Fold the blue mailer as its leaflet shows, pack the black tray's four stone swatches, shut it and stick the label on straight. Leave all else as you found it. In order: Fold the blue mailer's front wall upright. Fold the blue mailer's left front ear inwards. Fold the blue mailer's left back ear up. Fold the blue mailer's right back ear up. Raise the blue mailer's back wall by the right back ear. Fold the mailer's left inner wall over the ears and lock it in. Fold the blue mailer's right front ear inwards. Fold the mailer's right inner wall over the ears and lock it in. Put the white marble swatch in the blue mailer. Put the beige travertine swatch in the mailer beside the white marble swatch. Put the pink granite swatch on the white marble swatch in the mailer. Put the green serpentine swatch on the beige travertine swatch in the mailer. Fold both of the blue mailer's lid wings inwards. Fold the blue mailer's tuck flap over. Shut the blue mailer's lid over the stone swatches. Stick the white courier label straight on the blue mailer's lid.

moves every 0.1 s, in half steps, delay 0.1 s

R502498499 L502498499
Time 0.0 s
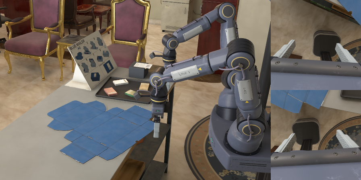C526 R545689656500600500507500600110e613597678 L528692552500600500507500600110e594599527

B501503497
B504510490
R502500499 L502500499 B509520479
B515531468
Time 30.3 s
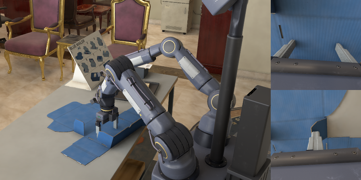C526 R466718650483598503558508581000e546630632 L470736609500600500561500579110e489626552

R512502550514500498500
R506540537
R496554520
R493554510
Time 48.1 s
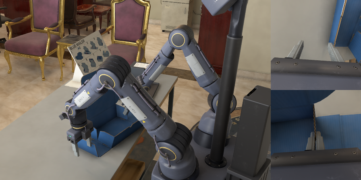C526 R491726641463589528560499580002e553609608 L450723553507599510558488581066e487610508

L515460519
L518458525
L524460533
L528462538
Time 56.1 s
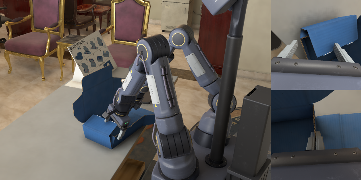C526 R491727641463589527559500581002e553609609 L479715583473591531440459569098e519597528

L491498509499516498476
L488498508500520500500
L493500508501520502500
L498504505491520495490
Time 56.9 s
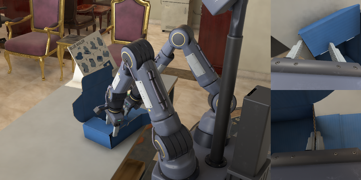C526 R491727641463589527559500581002e553609609 L477717586488597522455475586068e506601525

L501524497479494488500
L500522496485488491500
L498520496489486494500
L498514496
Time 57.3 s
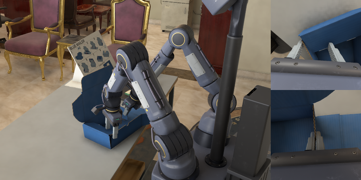C526 R491727641463589527559500581002e553609609 L477721586496600508450491586067e501605532

hold
hold
L497508495497498499500
hold
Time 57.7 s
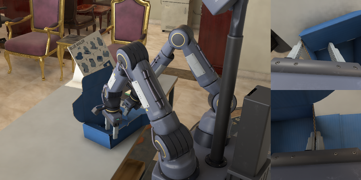C526 R491727641463589527559500581002e552609608 L477722586496600507448492585068e501606534

hold
hold
hold
L498504481492512497524
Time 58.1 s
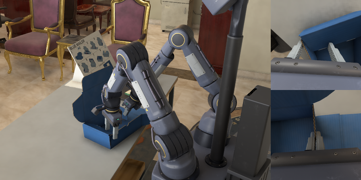C526 R491727641463589527559500581002e552609608 L477722586496600507448492585067e501606534

L495500469486526493522
L492500468489534494500
L488502475492538497516
L487504482495538498500
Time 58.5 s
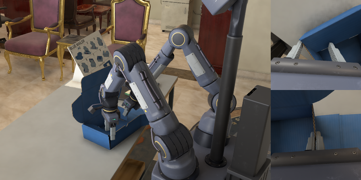C526 R491727640463589526557500582002e553609609 L476722582499600502464498593077e499606532

L484504494497540499494
L485502496497538499500
L484504499498538501493
L484504503498538501500
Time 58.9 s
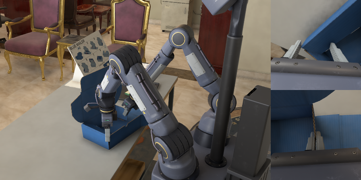C526 R491727640463589526558500582002e553609610 L473722581501600501491499600073e495608530

L485502505498540501493
L486500508498540501500
L487500510498540501500
L490500511501538502500
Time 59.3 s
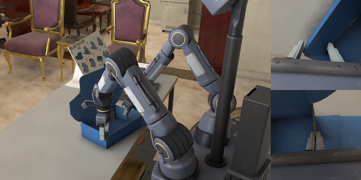C526 R491727640463589526558500581002e553609609 L469722583500600500519500598065e492610529

L490500511501536502500
L494500507500524500500
hold
hold
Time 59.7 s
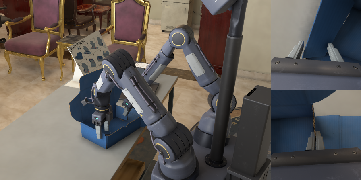C526 R491727640463589526558500581002e553609609 L468722584500600500539500592065e490612529

hold
L504502498494510492496
L505506497490520483493
L506510495487524477500
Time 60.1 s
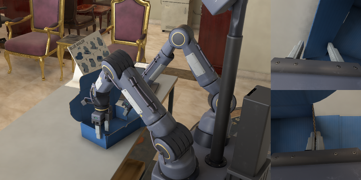C526 R491727640463589526558500581002e553609609 L468722584504600498543500590065e489613530

L508510494486526478500
L507510492486526478496
L508512494486524478490
L504520494486514480500
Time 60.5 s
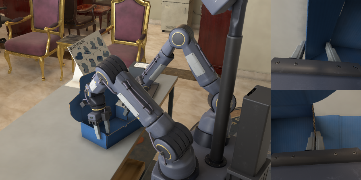C526 R491727640463589526558500582002e553609609 L469724584518598487559500581049e483619533

L499528494489506485490
L496530491491502491500
L496528491496500495490
L495524489
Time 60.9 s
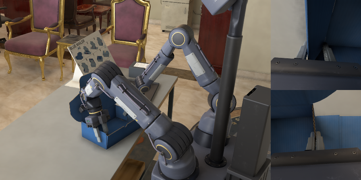C526 R491727640463589526558500582002e553609609 L468729583527594479562500578033e479627537

L496522491500500500490
L496518486498500501486
L499514487500500500490
L502512490500500500492
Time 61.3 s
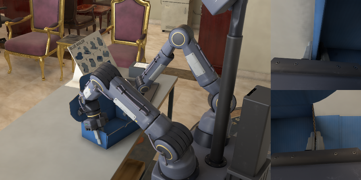C526 R491727640463589526558500581002e553609609 L467732581527594479562500578014e477628537

L504512494
L505512496497500499497
L505514496497500497500
L505514496496500495497
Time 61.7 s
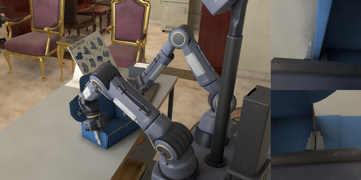C526 R491727640463589526558500582002e553609609 L467732580526594479562500579009e477629537

L505516496495500494500
L505518496494500492500
L505520496494500492504
L505526496
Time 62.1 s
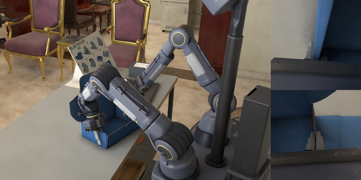C526 R491727640463589526558500582002e553609610 L467732580529593477562500579009e477630537

L505534496498500496509e485528505
L505538496
L505544496498500496500
L508534494494500492500
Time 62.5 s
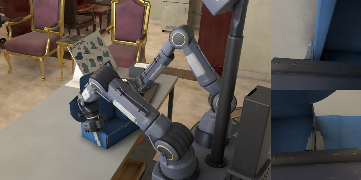C526 R491727640463589526558500582002e553610610 L466734580528593478562500578010e476631537

L511530491490500487500
L515530489485500483500
L517528485483500477510
L519528485482500475503
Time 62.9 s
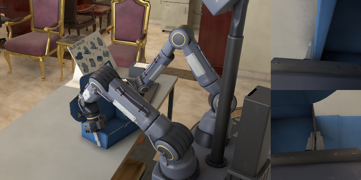C526 R491727640463589526558500582002e553610609 L466735580527594478562500578017e476631537

L518530483480500476500
L518530483480500476500
L518532483481500478500
L518532483482500480500
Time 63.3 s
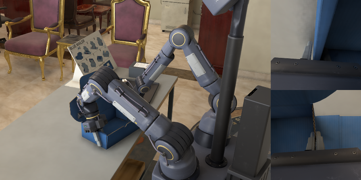C526 R491727640463589526558500582002e553610609 L467734580532592476562499578020e475633538

L517534484
hold
hold
hold
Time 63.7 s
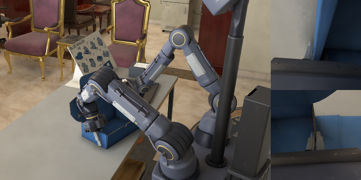C526 R491727640463589526558500582002e553610609 L467733580532592476562499578013e475633538

hold
R504502500499500498528 L511516491491500491494
R504498498500500500500 L505500497497500499500
L505494497497500497500
R506494495499500498500
R527480483493502490500 L510500498499496498500
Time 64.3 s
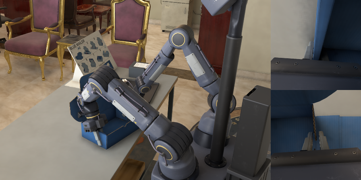C526 R491727640462589526558500582024e553609609 L467733580531592476562500578013e476632538

R549464473485502483500 L514500496499492498500
R568452484480494481500 L520500495499486498500
R577452504477486484470 L522500494499484498497
R585456512476484487500 L520500495499486498497
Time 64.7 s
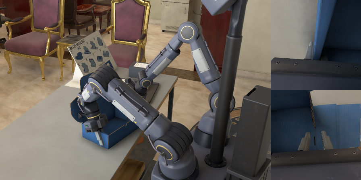C526 R499721637471594518557502582030e566605618 L469733580533592477558500582009e476630537

R588466504476488487500 L515502495499488498497
R588484477480492489500 L510508498
R581506456483496492500 L505514497
R555536453489498494500
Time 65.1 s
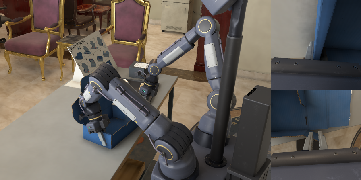C526 R516714637478598501551510586006e586603627 L472733579534592480551500586009e476629535

R522556472492498497500 L503514497
R496548506
R479522540499500498500
R459502554
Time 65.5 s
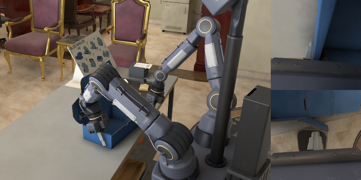C526 R523722631481598495549514586000e584605630 L472733579534592480551500586009e476629536

R445496547
R431494532
R425496515
R428498491
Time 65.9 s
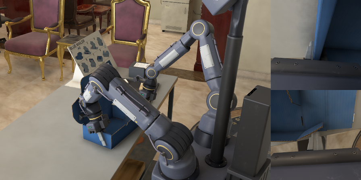C526 R514723641481598495550514586000e578609634 L472733579534592480551500586009e476629536

R432500472e453520498
R443502453e457512489
R459502440
R478504429
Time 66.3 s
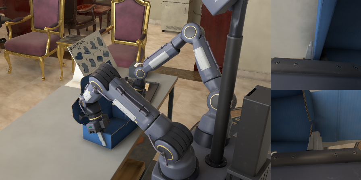C526 R499723637482598495550514586000e568613634 L472733579534592480550500586009e476629536

R493506426
R507506438
R513502457
R512500474
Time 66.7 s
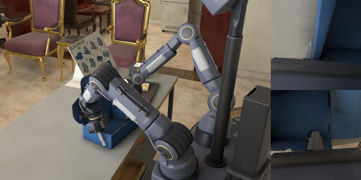C526 R496724623481598495550514586000e563611627 L472733579534592480550499586009e476629536

hold
R501500497
R496500506
R491498524
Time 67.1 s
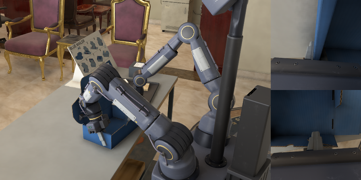C526 R498724620481598495550514586000e563610626 L472733579534592480550500586009e476629536

R491494542
R498494563
R506494570
R507496549
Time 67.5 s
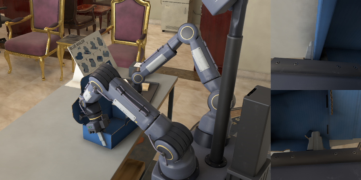C526 R496723628481598495550514586000e564612630 L472733579534592480550500586009e476629536

hold
R500498500
hold
hold
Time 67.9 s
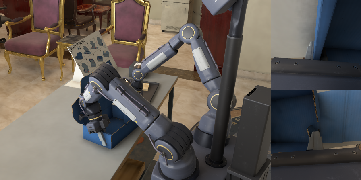C526 R497723634481598495550514586000e566613633 L472733579534592480550500586009e476629536

hold
R528498527500500500540
R554498556503500497540
R570502580507500492540
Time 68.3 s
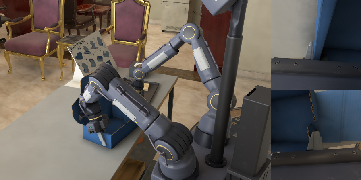C526 R500723638482598495550513586000e567613633 L472733579535592480550499586009e476629536

R564506583511500486540
R563510584514502483540
R561510584515502480540
R560510583515500480534
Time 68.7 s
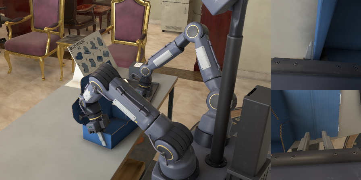C526 R513724655491600503551502586039e573612636 L472733579534592480550500586009e476629536

R560510583515500480500
R560512583515500480500
R557516582516500482500
R542530558511500486500
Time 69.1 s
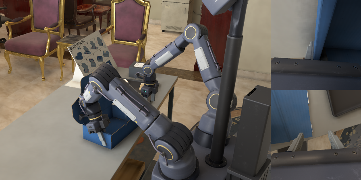C526 R525727672505599513550486585066e573614638 L472733579534592480550500586009e476629536

R527542534507500492500
R510538513505500496500
R503524503
R493510490
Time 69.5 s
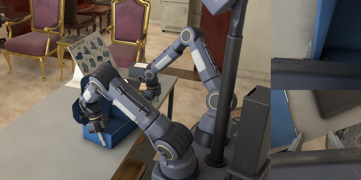C526 R530734679511598518549479585066e569618641 L472733579534592480550500586009e476629536

R492502482
R489500476
R490500478
R489494481
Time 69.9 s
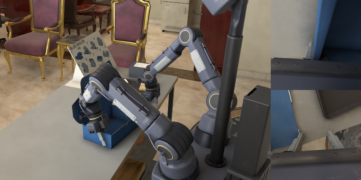C526 R529734677511598519549478584065e567618640 L472733579534592480551500586009e476629536

R490488483e507496501
R491480484
R491476484
R489470481
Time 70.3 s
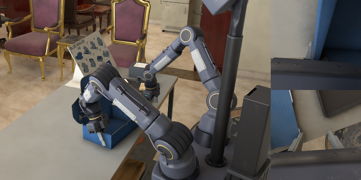C526 R529732676512597519549477584065e568617639 L472733579534592480551500586009e476629536

R486466478
R483462473495500504500
R480464470492500506500
R480474470486498508500
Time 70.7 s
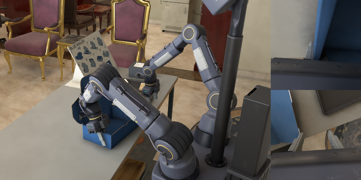C526 R528725674511598519550478584064e571614637 L472733579534592480551500586009e476629536

R480488472481498511500
R482494471478498514500
R482496471476500515500
R478502462474500516500
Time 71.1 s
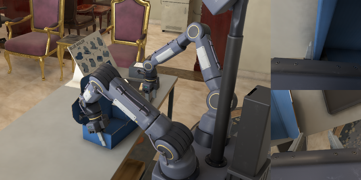C526 R526721671505600508550491586064e576613638 L472733579534592480551500586009e476629536

R472508453471500518500
R469514446474500516500
R473508455483500510500
R482488466
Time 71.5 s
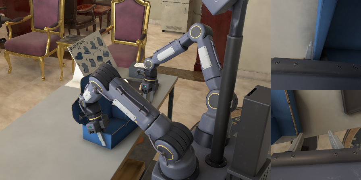C526 R521722664495600492550510586066e579615642 L472733579534592480551500586009e476629536

R487470477
R490460478
R486458474
R481460464
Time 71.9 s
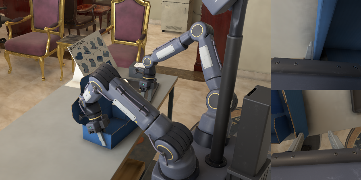C526 R518718659493599488550514585066e580613640 L472733579534592480551500586009e476629536

R476462458
R473468451
R470476448
R467484443
